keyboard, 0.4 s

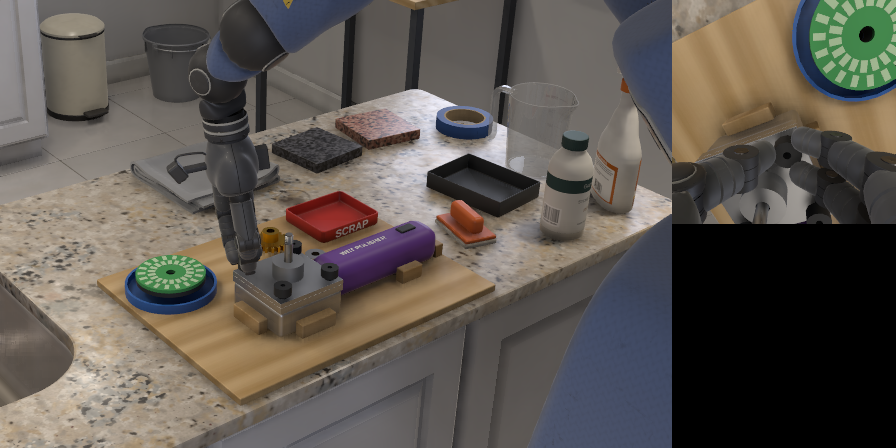R -93 770 1348, 14 99 -2, -24 5 97, 11, tips 0 -18 177, 15 15 178, -15 16 178. Base. Camera 1784, 2 47 88, 100 -4 0

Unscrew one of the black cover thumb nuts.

> r9 w1 k4 q27 x11 thumb 0 1 0
